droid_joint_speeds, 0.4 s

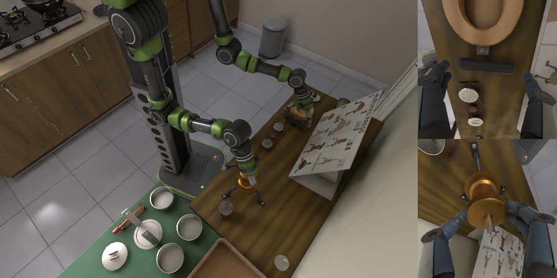R joints 11 -6 119 -13 -80 -136, 471 -286 1061, 10 22 -97, -63 77 11, 64, tips 0 -42 145, 12 39 146, -12 40 147. L joints -2 10 79 15 -51 157, 593 177 933, 0 0 -100, 94 -35 0, 126, tips 0 74 145, 12 -73 147, -12 -73 147. Torso joints 823. Base. Camera 516 -705 1901, -25 50 -83, 91 41 -3

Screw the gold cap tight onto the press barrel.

[-0.33, 0.18, -0.19, -0.76, -1.08, 1.87, 0.63, 0.000, 0.023, -0.007, 0.000, -0.019, -0.005, 0.000, -0.019, -0.005, 0.00, 0.00, 0.00, 0.00, 0.00, 0.00, 0.00, 0.000, 0.000, 0.000, 0.000, 0.000, 0.000, 0.000, 0.000, 0.000, 0.000, 0.000, 0.000, 0.000]
